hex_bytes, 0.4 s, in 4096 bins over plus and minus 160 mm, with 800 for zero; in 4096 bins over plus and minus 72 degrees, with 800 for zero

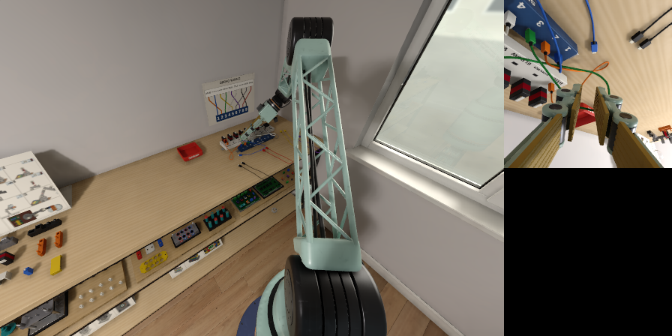R -47 616 968, -69 70 -17, 0 -24 -97, 20. Base. Camera 752, 0 68 73, 100 0 0

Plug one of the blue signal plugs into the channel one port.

A3A8A495A81C5C5674E2E800800800
